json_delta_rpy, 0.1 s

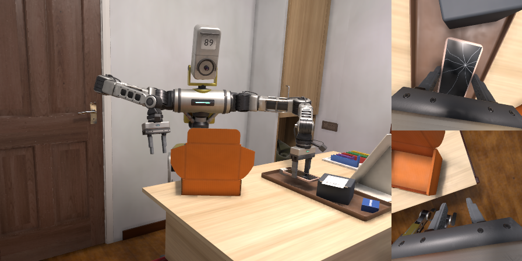R 408 -212 137, 29 12 -95, 38 -92 0, 45. L 445 405 54, 0 0 -100, 49 -87 0, 71. Base. Camera 1751 -172 507, -98 8 -20, 8 100 4

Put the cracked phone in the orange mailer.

{"left": {"position": {"x": 0.5, "y": -4.3, "z": 21.3}, "rotation": {"roll": 0.0, "pitch": -0.1, "yaw": 0.9}, "grip": 0.58}}
